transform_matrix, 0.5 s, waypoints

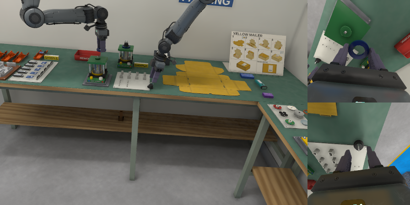R 102 -336 869, 0 21 -98, -96 -26 -5, 45. L 226 -6 985, 1 0 -100, 90 44 1, 57. Base. Camera -1240 -282 1501, 86 -5 -51, 0 -100 9
right matrix: 0.263 -0.965 -0.002 0.102 -0.942 -0.258 0.214 -0.336 -0.207 -0.054 -0.977 0.869; gripper: 0.045
left matrix: -0.438 0.899 0.006 0.226 0.899 0.438 0.002 -0.006 -0.001 0.007 -1.000 0.985; gripper: 0.057
base: 0.000 0.000 0.000

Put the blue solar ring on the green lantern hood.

right matrix: 0.262 -0.965 -0.002 0.102 -0.942 -0.256 0.216 -0.335 -0.209 -0.055 -0.976 0.869
left matrix: -0.499 0.867 0.003 0.171 0.867 0.499 0.004 0.007 0.002 0.004 -1.000 0.978; gripper: 0.047
